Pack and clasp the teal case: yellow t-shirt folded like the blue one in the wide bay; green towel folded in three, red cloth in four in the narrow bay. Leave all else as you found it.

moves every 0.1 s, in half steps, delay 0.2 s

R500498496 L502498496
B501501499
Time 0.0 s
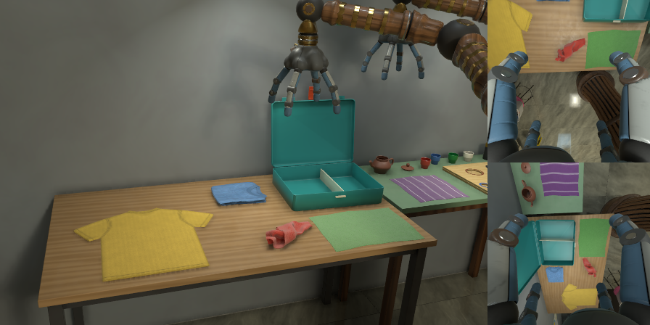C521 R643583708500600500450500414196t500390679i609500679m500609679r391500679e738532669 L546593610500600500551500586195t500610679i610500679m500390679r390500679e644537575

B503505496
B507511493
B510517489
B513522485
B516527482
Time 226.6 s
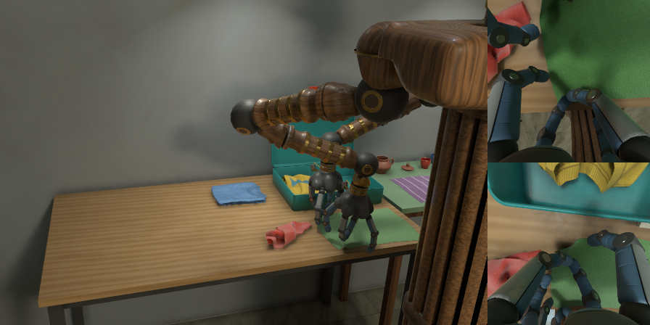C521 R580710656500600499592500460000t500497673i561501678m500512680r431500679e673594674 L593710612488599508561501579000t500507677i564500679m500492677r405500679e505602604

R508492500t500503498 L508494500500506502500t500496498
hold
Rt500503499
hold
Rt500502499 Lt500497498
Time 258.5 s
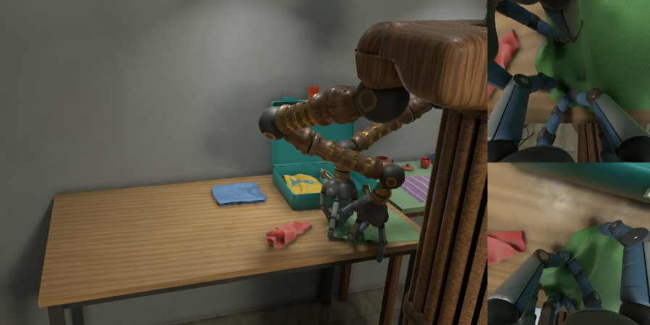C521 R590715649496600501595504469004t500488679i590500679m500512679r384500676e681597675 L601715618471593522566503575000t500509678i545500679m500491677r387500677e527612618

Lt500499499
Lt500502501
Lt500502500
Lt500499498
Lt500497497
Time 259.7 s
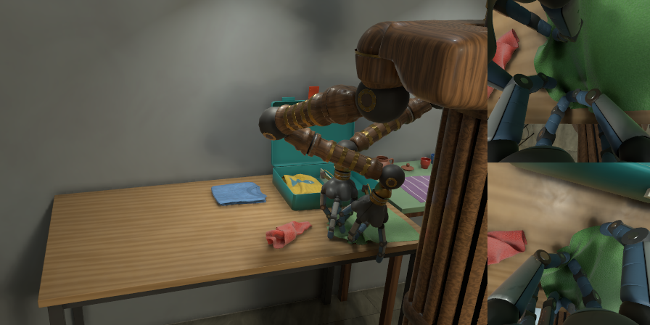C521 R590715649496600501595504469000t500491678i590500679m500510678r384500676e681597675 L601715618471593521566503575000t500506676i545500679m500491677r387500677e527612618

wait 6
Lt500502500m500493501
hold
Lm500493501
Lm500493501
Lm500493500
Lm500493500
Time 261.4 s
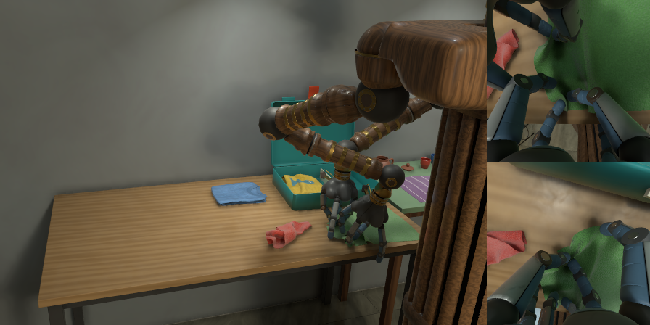C521 R590715649496600501595504469000t500491678i590500679m500510678r384500676e681597675 L601715618471593521566503575013t500508676i545500679m500475677r387500677e527612618

Lm500492500
Lt500506503m500491500
Rt500500499m500502501 Lt500508504m500489501
Rt500490500 Lt500510505m500489501
Lt500510506m500488502
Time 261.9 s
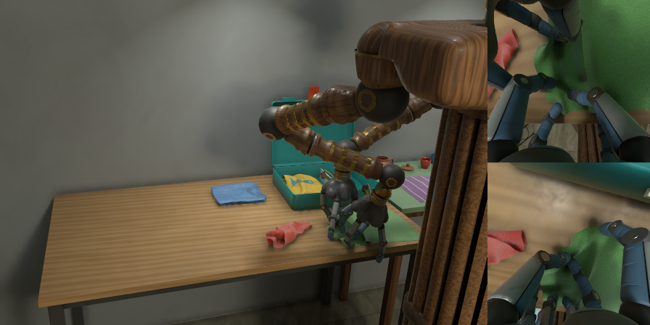C521 R590715649496600501595504469000t500491678i590500679m500510678r384500676e681597675 L601715618471593521566503575027t500511678i545500679m500464677r387500677e527612618

Rt500490500 Lt500510506
Rt500489500
Rt500489499 Lt500509504
Rt500489499 Lt500509503
Rt500486500 Lt500508501
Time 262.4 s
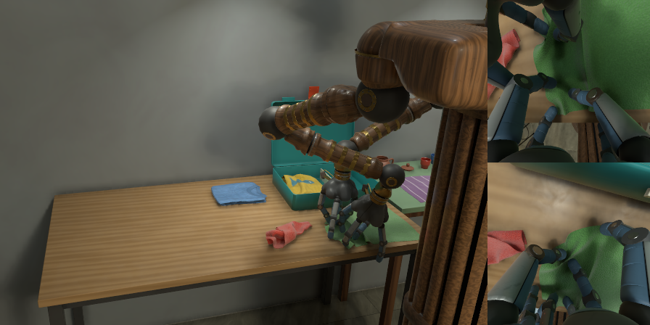C521 R590715649496600501595504469015t500476678i590500679m500510678r384500676e681597675 L601715617471593522566503575042t500512680i545500679m500451679r387500677e527611618

Rt500483502 Lt500508500
Rt500483502 Lt500506500
Lt500503501
Lt500498502
Rt500499500 Lt500492500
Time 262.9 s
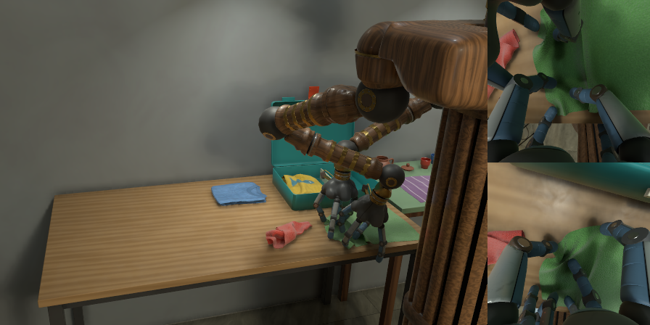C521 R590715649497600501595504469038t500453679i590500679m500510678r384500676e681597675 L601715618471593522566503575046t500516678i545500679m500451679r387500677e527612618

Lt500491500
R500498498 L500496498500502500500t500491499
R500492500 L502484496502506498500t500496500
R500486500500500498500 L504474496504508498500t500503501
R500480500498500496500 L506470496504510496500t500507501
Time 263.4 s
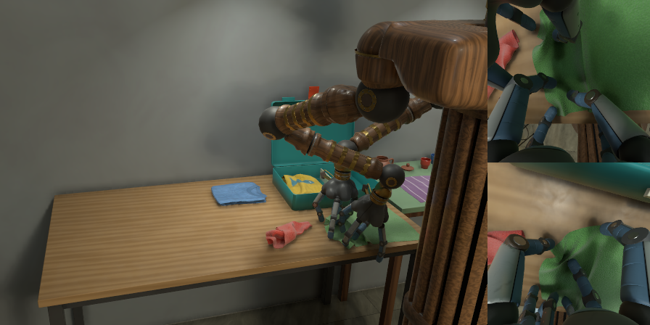C521 R590715649497600501595504469042t500450679i590500679m500512679r384500676e681596675 L602714618473593523568502573035t500505678i545500679m500451679r387500677e526610619

R500478500 L510476498502514496500
R500480502498500498500 L510486498502516500500
R500484502500500496500 L510492500500518502500
R500486504 L510492500500518500500
R504488504 L512492498500516500500
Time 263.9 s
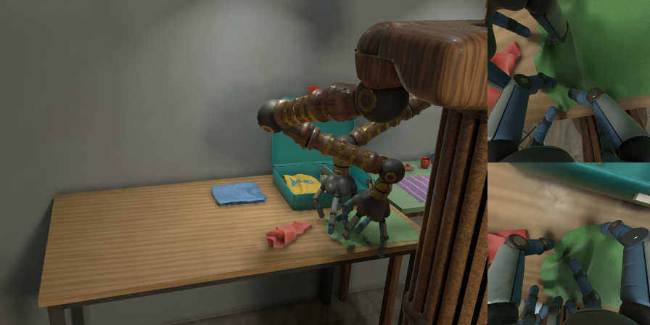C521 R590710649499600500595501469042t500450679i590500679m500512679r384500676e680593676 L604709618477593528576499565042t500512679i545500679m500451679r387500677e526605621

R508490504 L512494498500516500500
R512492506500498500500 L514494500500518500500
R516492508 L514494502500518500500
R520494509 L514496502500518500500
R524494509 L514498502500516500500
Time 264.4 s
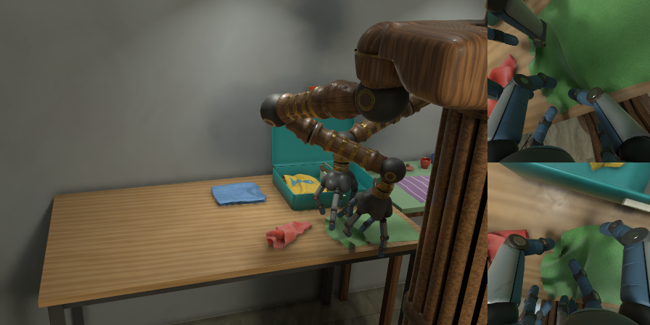C521 R592708651500600500595500470042t500450679i590500679m500512679r384500676e682591676 L607707618482593531586499551042t500512679i545500679m500451679r387500677e529601624

R524496509 L514498500500516500500
R524496509500498500500 L514498500500516500500
R520496509 L512498500500512500500
R516498506 L510498500500508500500
L506498500500506500500
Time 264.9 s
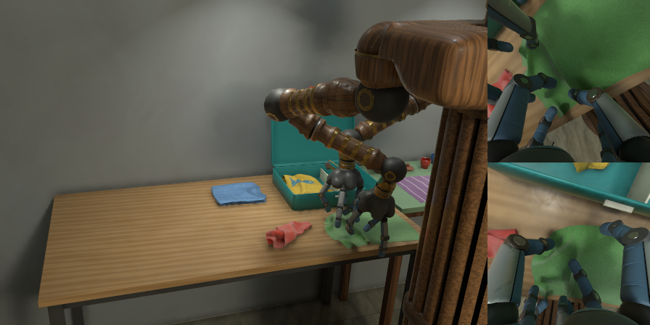C521 R598707654500600500596500471042t500450679i590500679m500512679r384500676e688589678 L611707619487593534593500537042t500512679i545500679m500451679r387500677e532598627

R504498500
hold
hold
L500500498
R500500498
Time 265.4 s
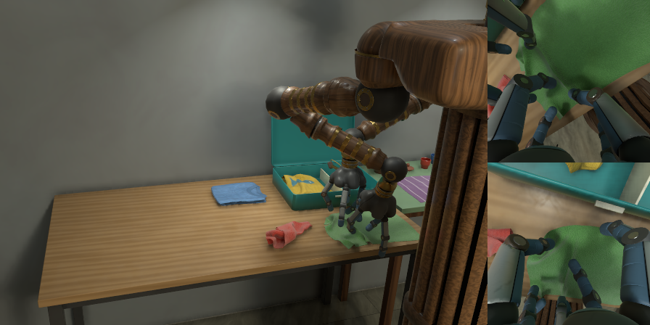C521 R599706655500600500596500471042t500450679i590500679m500512679r384500676e689589678 L612706620488593534594500534042t500512679i545500679m500451679r387500677e532597627

L500500498
R500500498 L498500498
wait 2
Li507500500
Li511500500
Li511500500
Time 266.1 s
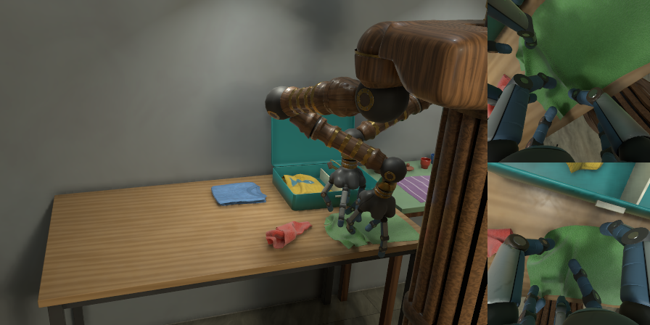C521 R599707655500600500596500471042t500450679i590500679m500512679r384500676e689589678 L611707620488593534594500534042t500512679i546500679m500451679r387500677e532597627

Li512500500
hold
hold
hold
hold
